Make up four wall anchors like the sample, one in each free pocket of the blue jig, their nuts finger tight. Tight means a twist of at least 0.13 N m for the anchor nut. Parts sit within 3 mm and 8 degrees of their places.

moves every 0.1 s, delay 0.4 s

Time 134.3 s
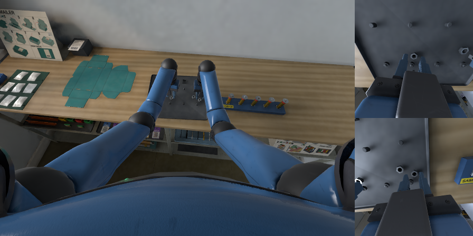C562 R537680383500600500600500495027e547631304 L492680387500600501597500475032e468622310

L500502500
hold
R500499500500500500472 L500499499500500500468
hold
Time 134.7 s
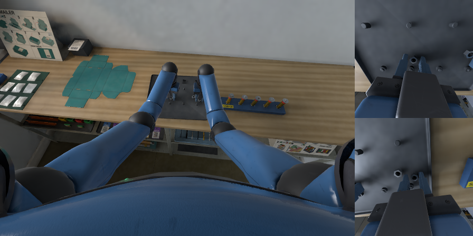C562 R537686383500600500600500493027e547631304 L492686386500600500597500475032e468621310

L500500500
hold
hold
hold
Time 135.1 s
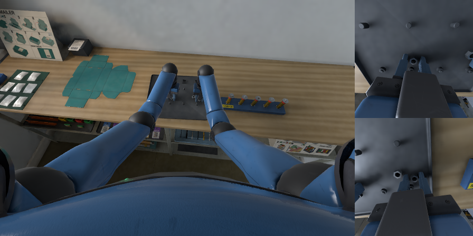C562 R537686383500600500600500493027e547631304 L492686387500600500597500475032e468621310

hold
hold
R500494499 L500492500
R500485500500499500500 L500484500500498500500
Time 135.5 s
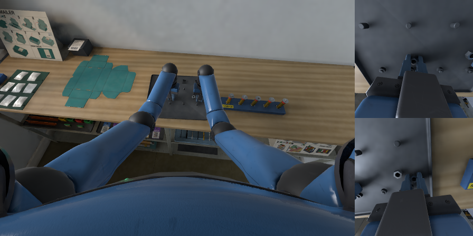C562 R537686383500600500600500493018e547631304 L492686387500600500597500475018e468621310

R503473501500492500500 L501473499500489500500
R506465504500483500500 L502465500500478500500
R510469507500469500500 L504469502500465500500
R513477510499456500500 L506477503499453500500
R514481512499451500500 L507482503499448500500
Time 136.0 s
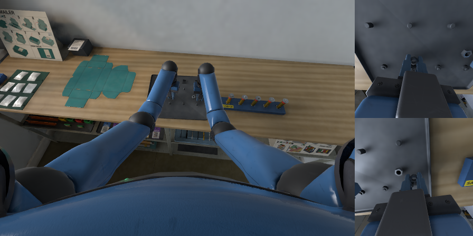C562 R537680383500600501600500499018e548631304 L493680387500600501598500482018e468622310

R513482513500451500500 L509483503500448500500
R511482511500450500500 L510483502500448500500
R509482511500450499500 L511482502500448499500
R507482511500450499500 L513482502500448499500
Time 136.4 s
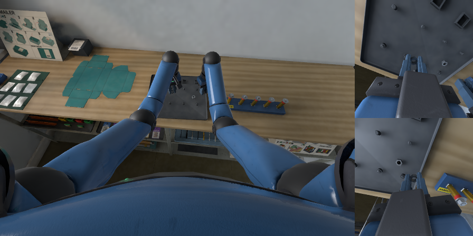C562 R542668387500600500583500555018e549627310 L495668388500600500589500546018e470619312

R506482511500450500500 L515482502500448500500
R505482511500450500500 L516482503500448500500
R503482511500451500500 L517483503500448500500
R502483511500453500500 L518483503500450500500
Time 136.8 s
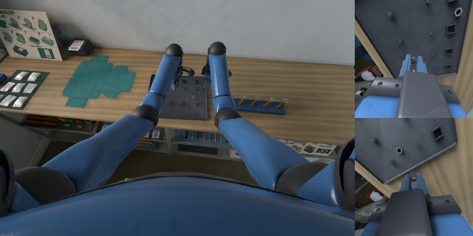C562 R547661393501600500522500598018e551621315 L500661389500600500529500596018e472615315

R500484510500458500500 L518484502500454500500
R499488507500469500500 L513488501501466500500
R499493504500481500500 L508493501501479500500
R500497501500491500500 L504497500500490500500
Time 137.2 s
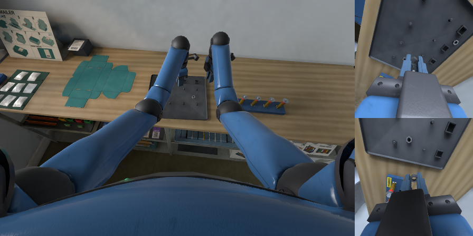C562 R548654397500600500458500591018e551617319 L506654390500600500461500592018e476610317

R500498500
hold
hold
L500499500 B500498496
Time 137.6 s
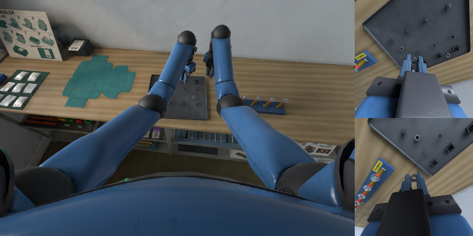C562 R548650400500600500424500566018e551612323 L512650391500600501425499566018e480605319

B500491484
L501499500500499500500 B501481468
R505501500500499501500 B501472453
B500466442
B500462435
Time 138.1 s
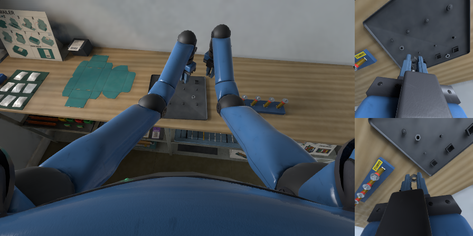C562 R548649400501600500424500565018e554612322 L512650391500600500424500566018e482605319

B500462435
B500466439
B500471449
B500479462
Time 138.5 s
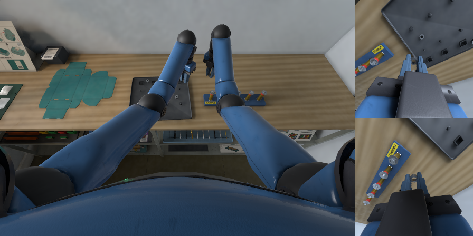C562 R548650400500600500424500565018e556612321 L512650390500600500424500565018e484605319

B500488478
hold
hold
L496500500
